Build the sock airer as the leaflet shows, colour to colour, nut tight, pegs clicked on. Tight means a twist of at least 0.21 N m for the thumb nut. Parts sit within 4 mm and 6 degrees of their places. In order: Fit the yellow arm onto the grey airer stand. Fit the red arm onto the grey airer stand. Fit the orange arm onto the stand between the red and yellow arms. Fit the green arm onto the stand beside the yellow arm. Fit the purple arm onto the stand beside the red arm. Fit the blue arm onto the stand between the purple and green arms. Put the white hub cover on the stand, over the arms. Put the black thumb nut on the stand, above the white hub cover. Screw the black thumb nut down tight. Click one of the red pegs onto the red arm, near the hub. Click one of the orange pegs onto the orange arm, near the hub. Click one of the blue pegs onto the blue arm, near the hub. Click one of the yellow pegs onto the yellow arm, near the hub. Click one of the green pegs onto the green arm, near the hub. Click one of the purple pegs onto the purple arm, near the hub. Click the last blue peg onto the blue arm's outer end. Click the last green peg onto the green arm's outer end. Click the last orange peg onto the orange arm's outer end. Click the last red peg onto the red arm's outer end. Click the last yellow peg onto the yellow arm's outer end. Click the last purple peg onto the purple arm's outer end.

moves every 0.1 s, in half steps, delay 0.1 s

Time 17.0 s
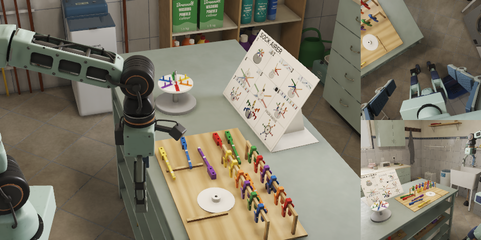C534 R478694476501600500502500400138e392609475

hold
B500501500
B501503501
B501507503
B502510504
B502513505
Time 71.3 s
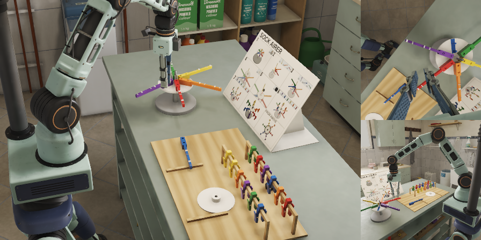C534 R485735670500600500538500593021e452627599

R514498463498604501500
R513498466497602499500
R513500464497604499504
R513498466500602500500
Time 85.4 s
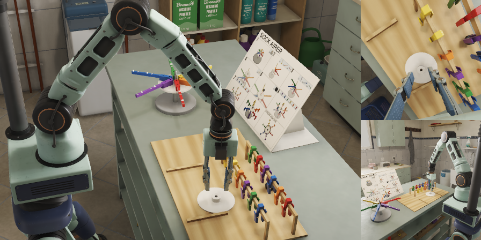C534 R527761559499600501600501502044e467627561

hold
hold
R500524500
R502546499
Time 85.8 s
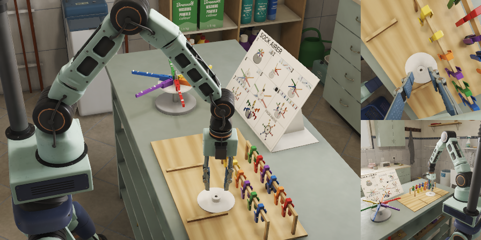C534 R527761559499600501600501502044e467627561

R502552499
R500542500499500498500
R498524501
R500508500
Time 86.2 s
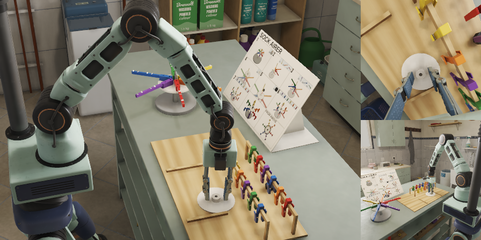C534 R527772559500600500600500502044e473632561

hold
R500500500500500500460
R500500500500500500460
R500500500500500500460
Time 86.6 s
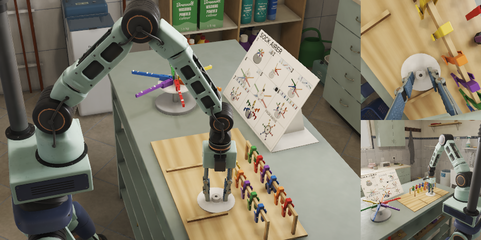C534 R527772559500600500600500502037e474633561

R500498500500500500468
hold
hold
R500500500
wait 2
R500470500
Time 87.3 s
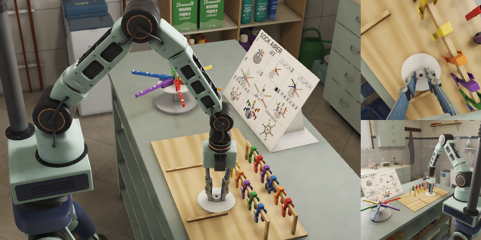C534 R527772559500600500600500502027e473632561

R499436503
R497400511
R494382523
R492378545501498502500
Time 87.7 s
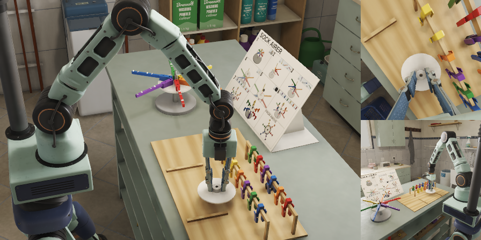C534 R527759560500600500600500502027e466626562

R486390567501496502500
R482410589500484500500
R474428609500470500500
R472454621499464503500
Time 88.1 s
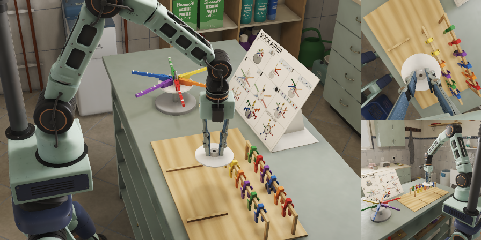C534 R524737571501600501600499505027e450617565

R471470629501464502500
R470486631501464502500
R467496631503464501500
R468500632502464499500
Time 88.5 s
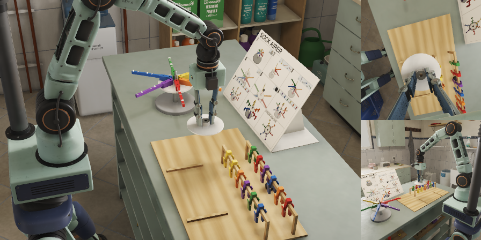C534 R517728601500600500594500534027e446616572

R470500631502464499500e511512546
R468500632500464500500
R468502632501462502500
R468502632503462501500
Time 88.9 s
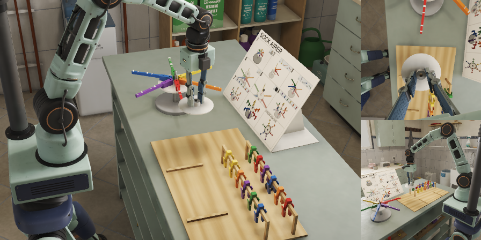C534 R510728630500600500581500558027e449619581

R468500632502464499500
R470500631502466499500
R469500634502464499500
R471504629502464499500
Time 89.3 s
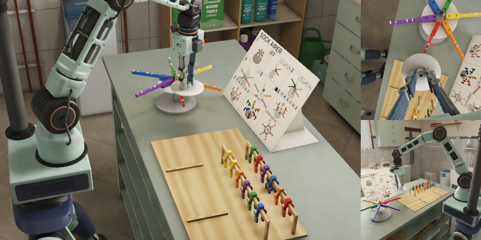C534 R503728659500600499562501578027e455626595

R469506630504466500500
R469512630504470500500
R473518619502478499500
R479526588502488499500
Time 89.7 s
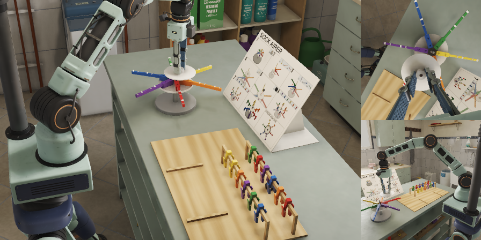C534 R497729688499600500541500591027e458639612

R486528555
R495518525
hold
hold
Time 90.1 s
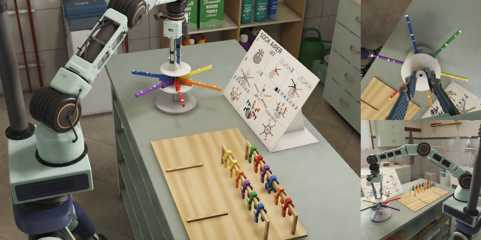C534 R493734702500600500536500593027e458650622

hold
hold
hold
R502502499
R502506499497500499500
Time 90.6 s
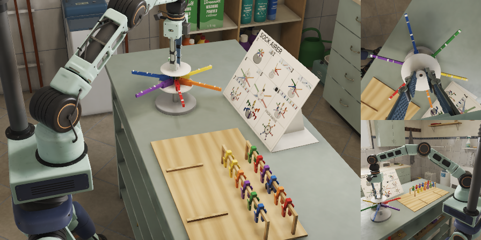C534 R493734702500600501536499593027e458650622

R500508500
R498508501
R499508498
R500510500
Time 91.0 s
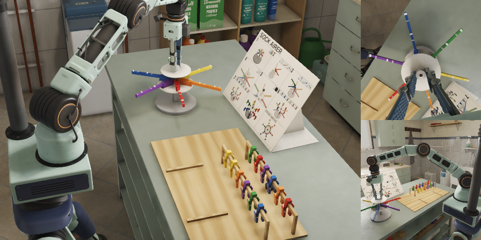C534 R493736702500600499536500593027e458651623

R500512500
R502512499
R502512499
R502510499
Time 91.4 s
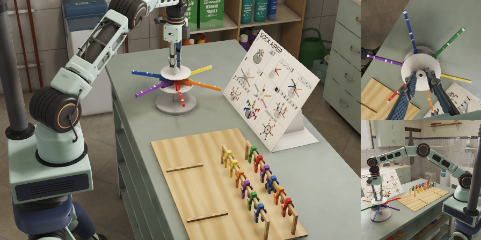C534 R493738702500600500536500593027e459651623

R500512500
R500510500
R500510500
R500512500
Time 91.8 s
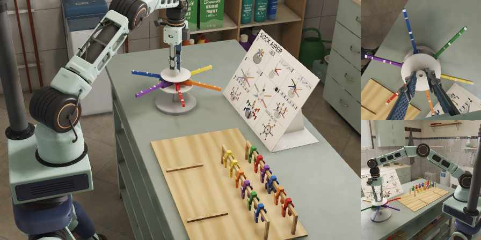C534 R493740701500600500536500593027e459652623

R501500502
R500500500
hold
hold
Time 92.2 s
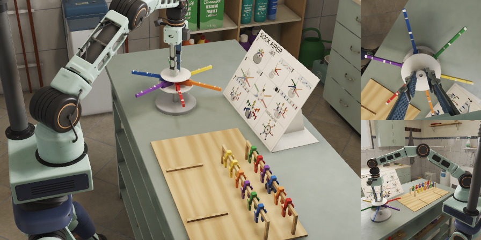C534 R493740702500600499536500593027e459652623

hold
hold
R500476500
R500458500
R500466500
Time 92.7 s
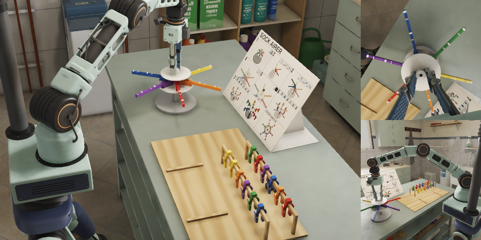C534 R493737702500600500536500593027e459651623

hold
hold
R500500500
hold
hold
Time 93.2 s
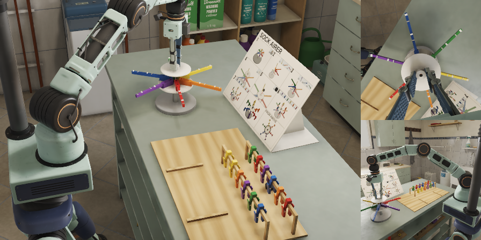C534 R493734701500600500536500593027e458650623

hold
R500502500499500498500
R500506500
R498508501
R500508500
R500508500
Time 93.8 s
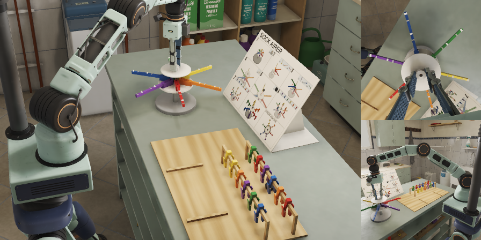C534 R493735702501600499536501593027e458651623

R500510500
R500512500
R500512500
R499510498
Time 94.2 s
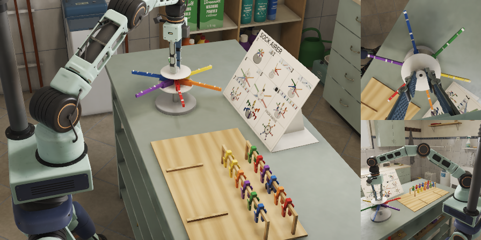C534 R493737702501600499536500593027e458651623

R499510498
R502510499
R503510501
R500512500
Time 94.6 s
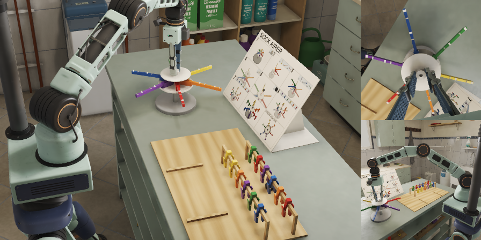C534 R493740701501600499536500593027e459652623

R500514500
R501500502
hold
hold
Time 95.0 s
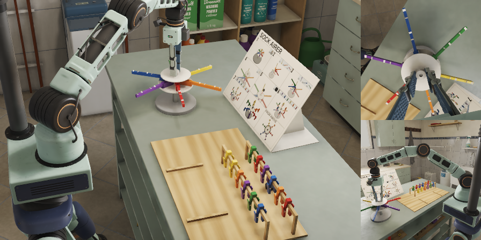C534 R493740701501600499536500593027e459652623

hold
hold
hold
R502478499
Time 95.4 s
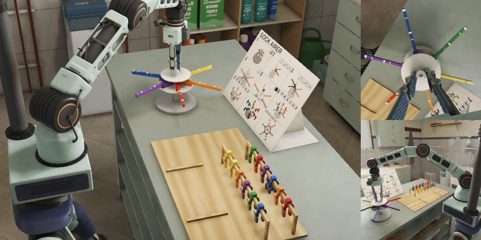C534 R493740702501600499536501593027e459652624

R502460499
R500466500
R500488500
hold
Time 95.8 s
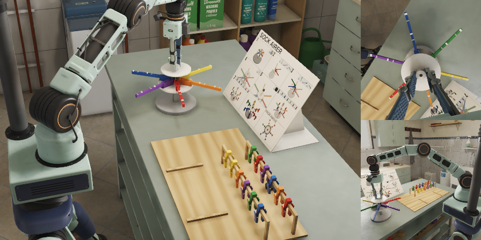C534 R493734701501600499536500593027e458650623

hold
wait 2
R500504500
R499506498502500499500
R499506498
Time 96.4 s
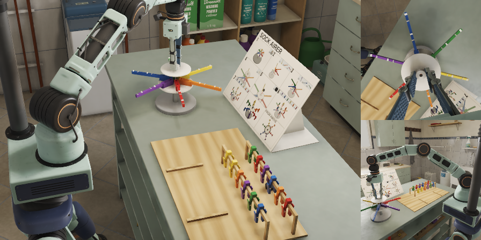C534 R493735702501600499536500593027e458650623

R500504500
R500508500
R500510500
R500510500
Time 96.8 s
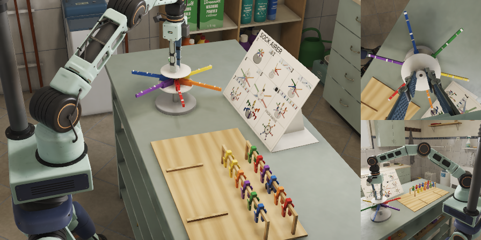C534 R493736701501600500536500593027e458650622

R500510500
R500512500
R500512500
R500510500
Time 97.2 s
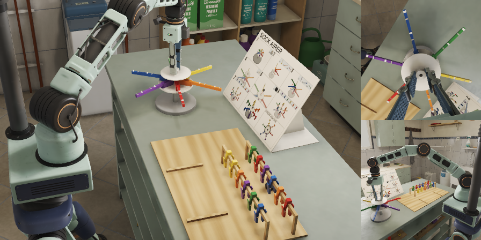C534 R493739701501600500536500593027e458651623

R499510498
R499512498
R500512500
R500510500
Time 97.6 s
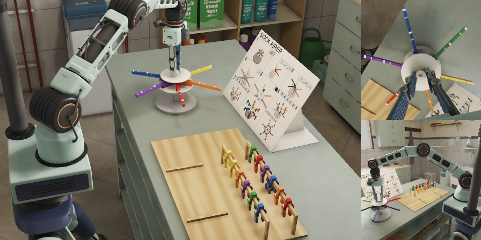C534 R493741701501600500536499593027e459651623

R500510500
R500510500
R500510500
hold
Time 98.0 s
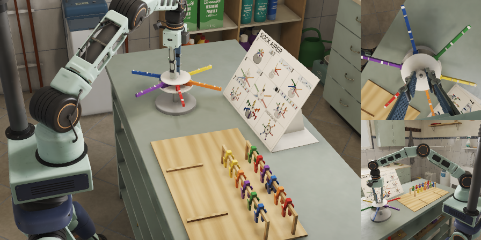C534 R493743701501600500536500593027e459652623

hold
R500500500
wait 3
R500500500500500500514
hold
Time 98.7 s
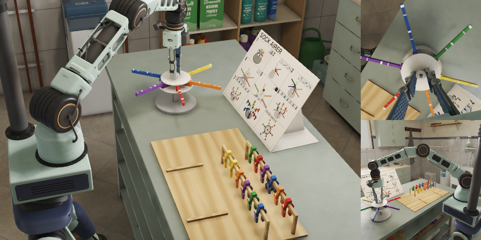C534 R493744701501600500536500593027e459652623

hold
hold
R501490497
R507466492
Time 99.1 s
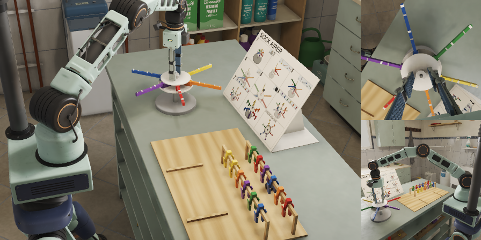C534 R493744701501600500536500593041e459652623

R517444473500504500500
R541436440500512500500
R560442409501528497500
R571460394500556496500
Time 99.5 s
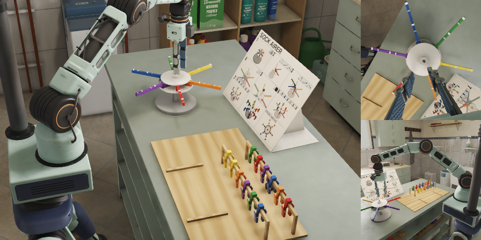C534 R497733695502600500539499592041e459645617

R572478392499574494500
R572490389497580495500
R575496385496582493503
R577498384494582494500
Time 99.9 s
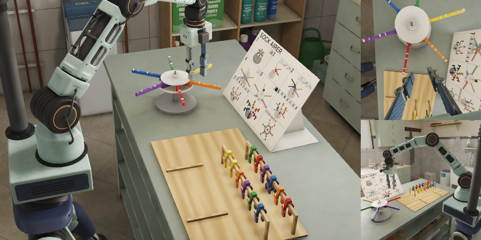C534 R513727671506600498579496562041e459634604

R574500388494580494500
R572500389493580495495
R575500385493582495494
R576500387494582497500
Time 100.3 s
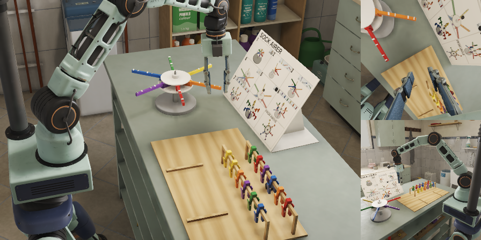C534 R532727642507599490600493496041e461632598

R574502388492580498500
R575500385490580498500
R572502389491578500500
R574504388491580500500
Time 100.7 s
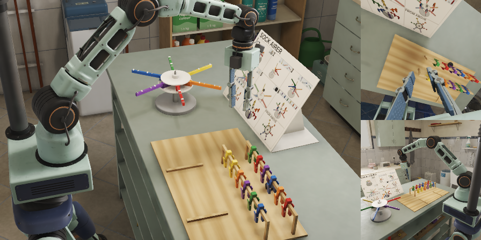C534 R548727618499598483579490440038e469637595

R576512387492582502503
R574526388492582502500
R567542396494572501500
R557558411496554502495
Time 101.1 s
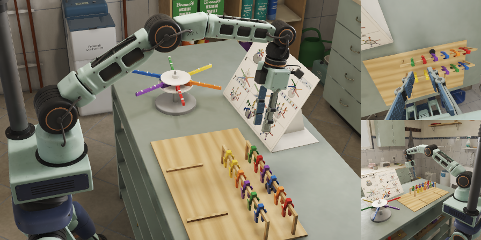C534 R564731593486597482530486406041e486653589

R546572425496538502500
R535592443498520501500
R526608459
R517598477499500498500
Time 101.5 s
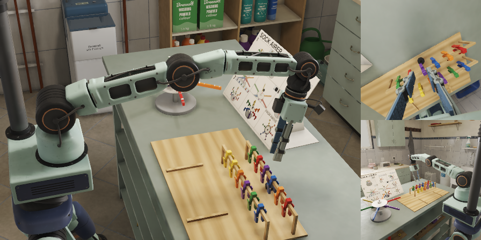C534 R572745579480597484507485401036e499678578

R511570492
R506536499
hold
hold
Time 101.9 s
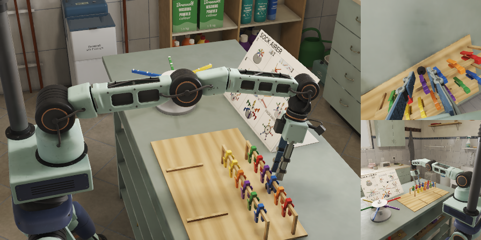C534 R575761576481597484506485401036e501689576

hold
hold
R500504500
R497508499
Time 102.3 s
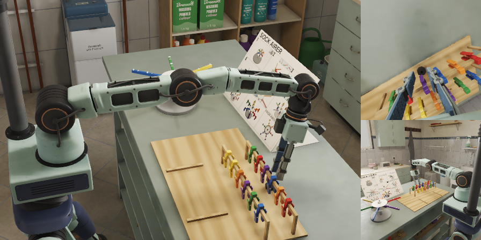C534 R575761576481597484507485401036e501689576

R495510498
R495510498
R497510499
R497510499
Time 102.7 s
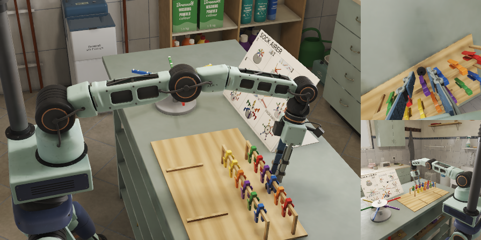C534 R574763576481597484507485401036e500686577

R496512497
R497512499
R497510499
R497510499
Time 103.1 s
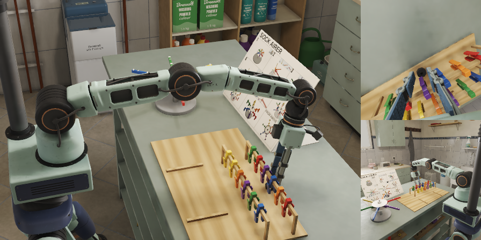C534 R573766575481597484507485401036e500685577

R499510498502500499500
R499512498
R498510496
R497510499
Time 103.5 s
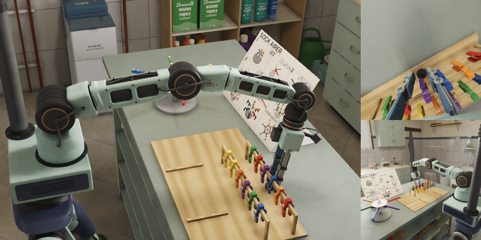C534 R573768575481597484507485401036e500684577

R497510499
R497512499
R499510498
R499506498
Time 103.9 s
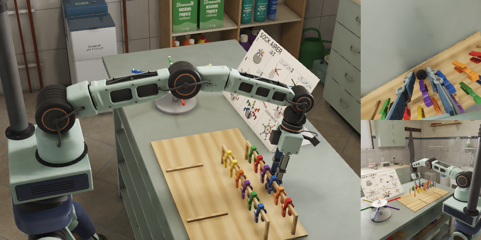C534 R572770575481597484507485401036e500684578

hold
hold
hold
R500500500500500500464
hold
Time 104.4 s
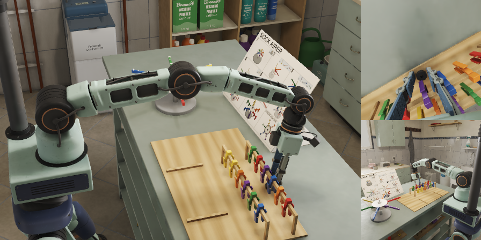C534 R572771575481597484507485401036e500684578

hold
hold
hold
hold
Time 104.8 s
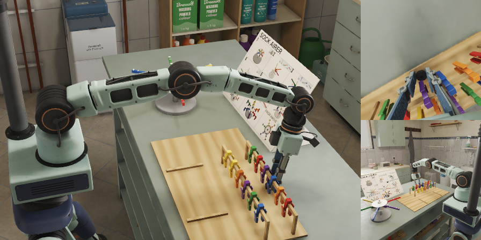C534 R572771575481597484507485401029e500684578

R508498502501500497500
R517494502502500495500
R520494503502500492500
R520496503503500489500
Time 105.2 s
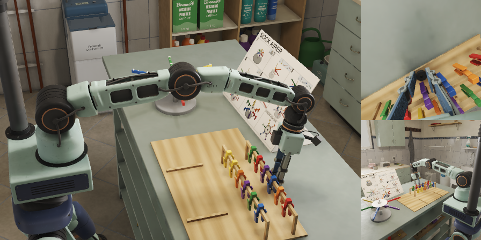C534 R574770575484598485506486401029e500684577

R521492505502500487500
R518488504503500489500
R513478502502500490500
R505466502502500492500
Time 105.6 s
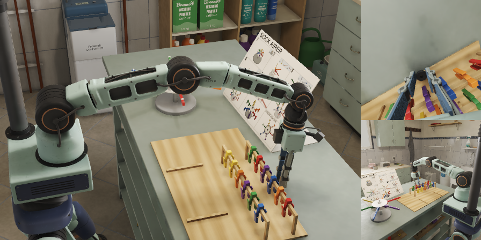C534 R578768576492599487505488401029e499680577

R503458501502500492500
R503456501502500495500
R499440503501500497500
R495418507
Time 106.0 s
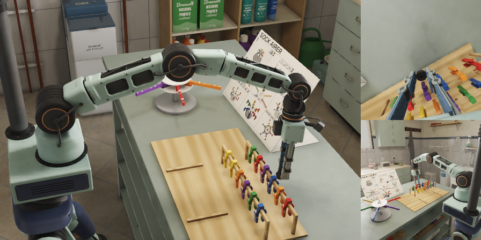C534 R579759576497599489505489401029e496670578

R481400524
R469392544500496500500
R452402567499474503500
R438422580497448504500
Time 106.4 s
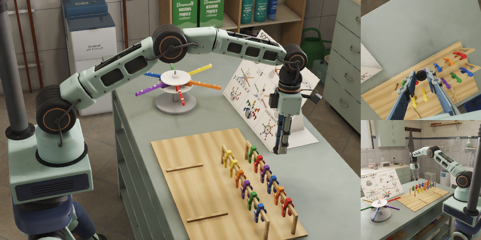C534 R574737583499599489508489401029e490657580

R429448592496426505500e434428542
R423464602497412506500e432434538
R420480606496410505500
R420492606497408504500
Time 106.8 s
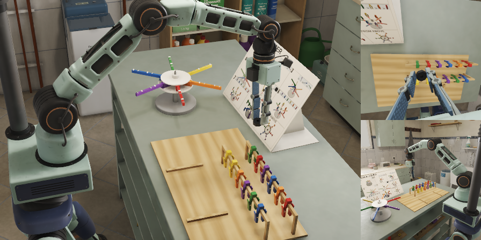C534 R560727601502599487554488417029e476640588

R420498606497408504500
R421500608495408503500
R422500605496410500500
R422500605496410500500
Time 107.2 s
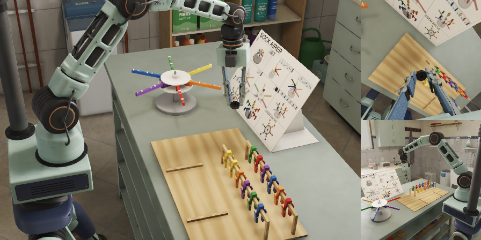C534 R541726627511599487597487481029e463631592

R420498606496408500500
R420500606497410499500
R420500606499410498500
R419500608499408498500
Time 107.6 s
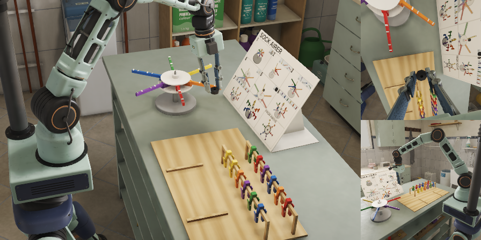C534 R524726651519598494587486548029e455626595

R421500608498408496500
R421500608500408496500
R420502606503410496500
R422506605503412496500
